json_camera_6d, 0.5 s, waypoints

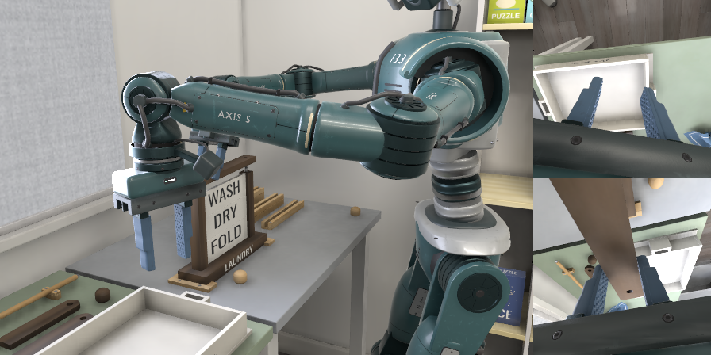R -138 -9 1225, -18 98 -12, 89 11 -45, 35. L -134 102 700, 3 97 25, -73 19 -65, 45. Base. Camera 560, -2 -96 -26
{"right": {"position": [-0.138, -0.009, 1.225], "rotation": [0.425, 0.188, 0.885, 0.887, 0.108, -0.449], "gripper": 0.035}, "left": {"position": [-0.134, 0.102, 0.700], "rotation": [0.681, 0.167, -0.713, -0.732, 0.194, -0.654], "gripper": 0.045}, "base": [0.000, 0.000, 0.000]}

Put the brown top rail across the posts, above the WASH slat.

{"right": {"position": [-0.138, -0.002, 1.228], "rotation": [0.425, 0.195, 0.884, 0.889, 0.097, -0.448], "gripper": 0.000}, "left": {"position": [-0.134, 0.103, 0.700], "rotation": [0.681, 0.164, -0.714, -0.732, 0.194, -0.654], "gripper": 0.045}, "base": [0.000, 0.000, 0.000]}
